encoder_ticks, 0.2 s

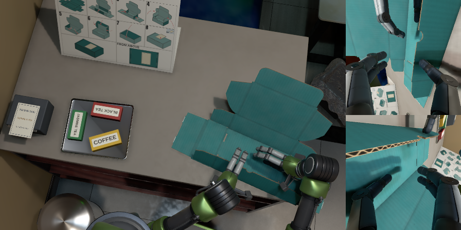R joints -3 2 114 13 -112 -73, 480 -70 42, 13 78 -61, 8 60 80, 55, tips 0 -34 145, 12 38 147, -12 38 147. L joints -42 -11 136 -9 -110 28, 424 18 97, 82 -14 -55, -54 9 -83, 69, tips 0 43 146, 12 -43 146, -12 -43 146. Torso joints 570. Base. Camera 134 137 1365, 28 9 -96, 33 -94 0
2016,2073,3341,2198,775,1220,55,0,-34,145,12,38,147,-12,38,147,1573,1919,3593,1943,794,2366,69,0,43,146,12,-43,146,-12,-43,146,570,0,0,2048

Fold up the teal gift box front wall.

2017,2069,3331,2203,783,1220,81,0,-60,144,12,38,146,-12,39,146,1598,1937,3556,1948,821,2348,63,0,38,146,12,-43,146,-12,-43,146,569,0,0,2048
